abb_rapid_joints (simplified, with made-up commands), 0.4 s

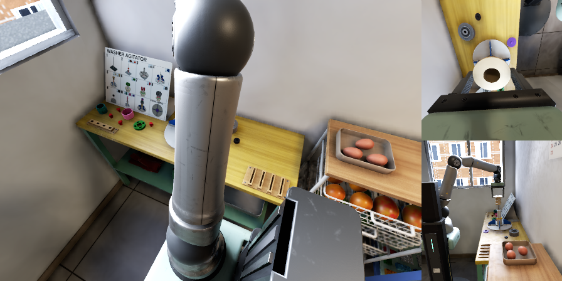R joints 92 17 34 92 -10 74 -56, 251 -438 324, 0 0 -100, 0 100 0, 83. Torso joints 425. Camera -37 80 712, 25 -58 -77, -92 -40 0
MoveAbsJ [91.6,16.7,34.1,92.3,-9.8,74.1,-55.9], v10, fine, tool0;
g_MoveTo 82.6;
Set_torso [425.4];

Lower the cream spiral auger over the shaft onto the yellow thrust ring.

MoveAbsJ [84.8,20.9,34.4,83.2,-11.9,79.6,-50.0], v150, fine, tool0;
g_MoveTo 76.0;
